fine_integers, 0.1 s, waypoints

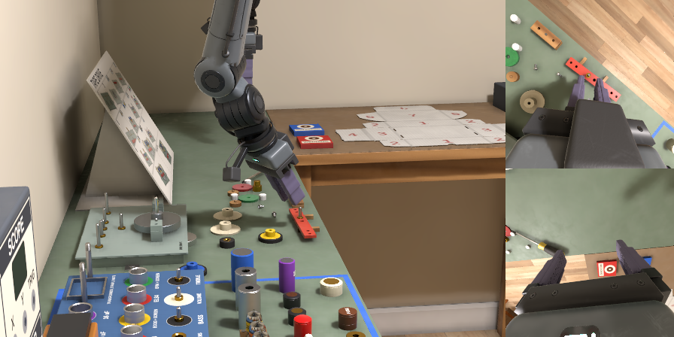R 138 -223 180, 1 3 -100, 6 -100 -3, 94. L 91 349 66, -45 -27 -85, -51 86 0, 22. Base. Camera 267 1793 526, -7 -96 -27, -100 8 -2
13791,-22309,17987,-31120,-990,-215,9400,9080,34926,6618,6918,-25047,2006,2155,0,0,0

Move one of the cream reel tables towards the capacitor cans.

13801,-22354,17990,-31150,-861,-315,9400,11426,36324,6666,11376,-22289,4081,5955,33,-46,-1
